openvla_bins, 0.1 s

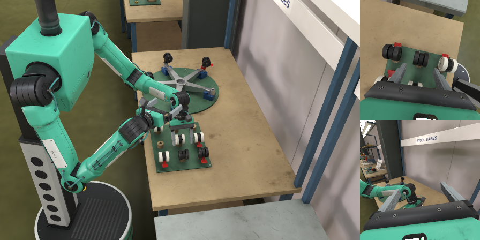R -51 -60 1422, 57 -47 67, 82 25 -52, 110. L 12 103 1728, 6 94 32, -97 13 -18, 72. Base. Camera 1329, 3 -75 -66

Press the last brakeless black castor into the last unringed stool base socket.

128 128 128 128 128 128 255 129 131 126 128 129 130 168 128 128 128
